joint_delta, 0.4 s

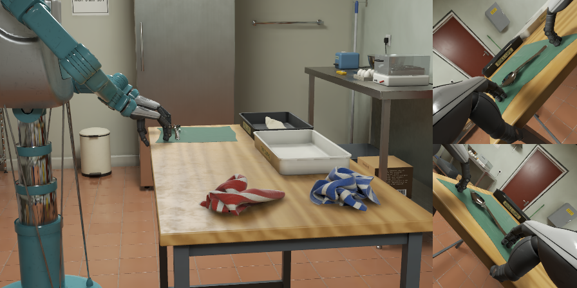R joints 47 36 -98 102 -13 -61 96, 433 -122 6, 24 3 -97, 96 14 25, 51, tips 15 15 124, 21 79 125, 4 83 125. L joints 7 16 -39 99 -15 -52 42, 440 96 5, 21 -3 -98, -97 14 -22, 71, tips 15 -4 125, 21 -89 126, 4 -91 125. Torso joints 459. Base. Camera 369 -2222 437, 13 97 -21, 99 -13 -1

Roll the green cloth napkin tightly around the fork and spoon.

R481501500502451489521470t501516498i500488499m500491499 L478501502508467523515488t500495500i500507500m500507500
